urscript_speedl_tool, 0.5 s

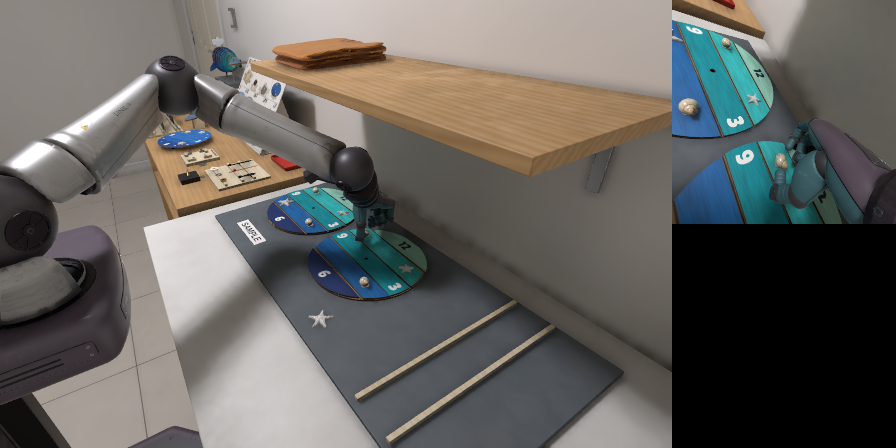R 52 472 733, -1 100 0, 43 0 90, 18, tips 17 24 107, 17 70 108, 6 44 74, -10 41 66, -21 39 60. Base. Camera 492, -2 52 86, 100 4 0

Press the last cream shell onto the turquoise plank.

speedl(in_tool([0.003, -0.004, -0.011, 0.00, 0.00, 0.00]), a=5)
rq_move(219)
set_thumb([0.000, 0.005, -0.001])
set_index([0.001, -0.004, 0.001])
set_middle([0.000, 0.000, 0.002])
set_ring([0.000, 0.000, 0.003])
set_little([-0.001, 0.001, 0.001])
set_base([0.000, 0.000, 0.000])
